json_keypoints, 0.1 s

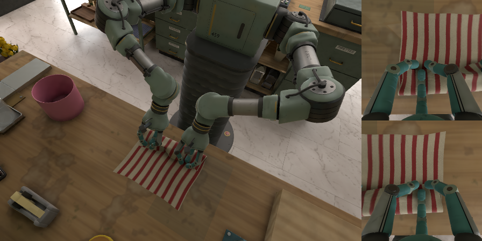R 579 -67 938, 46 0 -89, -45 -86 -23, 13, tips 0 -15 146, 13 8 146, -12 6 147. L 576 86 939, 47 -1 -88, 44 -87 24, 14, tips 0 15 146, 13 -8 146, -13 -8 146. Base. Camera 850 154 1619, -52 -21 -83, -47 88 7
{"right": {"points": [524.0, -67.3, 1044.4, 586.9, -52.9, 941.9, 572.1, -81.6, 934.1], "thumb": [0.0, -15.1, 146.4], "index": [13.3, 7.8, 146.2], "middle": [-11.8, 6.3, 146.7]}, "left": {"points": [519.3, 86.6, 1044.6, 583.7, 70.8, 943.1, 568.7, 100.4, 934.8], "thumb": [0.0, 14.6, 146.4], "index": [13.2, -8.0, 146.1], "middle": [-12.9, -7.9, 146.3]}, "base": [0.0, 0.0, 0.000]}

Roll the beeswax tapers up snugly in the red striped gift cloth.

{"right": {"points": [527.0, -68.7, 1037.1, 597.0, -51.4, 939.2, 579.9, -85.8, 928.9], "thumb": [0.0, -15.0, 146.2], "index": [13.7, 7.9, 146.3], "middle": [-20.3, 10.9, 149.4]}, "left": {"points": [521.1, 87.5, 1037.5, 593.2, 69.9, 941.3, 576.9, 103.6, 930.8], "thumb": [0.0, 14.8, 147.1], "index": [13.8, -8.6, 146.1], "middle": [-18.4, -10.4, 148.4]}, "base": [0.1, -0.2, 0.000]}
